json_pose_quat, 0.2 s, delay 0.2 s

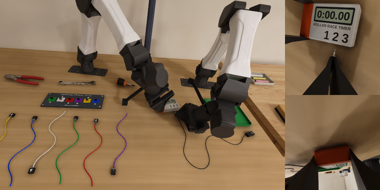R 276 80 799, -21 65 -73, -95 -32 0, 54. L 312 158 799, -16 -50 -85, -27 85 -45, 5. Camera 728 16 1253, -74 -1 -67, -9 99 8
{"right": {"position": [0.276, 0.080, 0.799], "rotation": [0.218, -0.754, 0.543, 0.299], "gripper": 0.054}, "left": {"position": [0.312, 0.158, 0.799], "rotation": [0.112, 0.110, -0.955, 0.251], "gripper": 0.005}}

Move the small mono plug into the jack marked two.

{"right": {"rotation": [0.218, -0.755, 0.542, 0.299], "gripper": 0.044}, "left": {"position": [0.309, 0.159, 0.798], "rotation": [0.122, 0.113, -0.954, 0.250], "gripper": 0.000}}
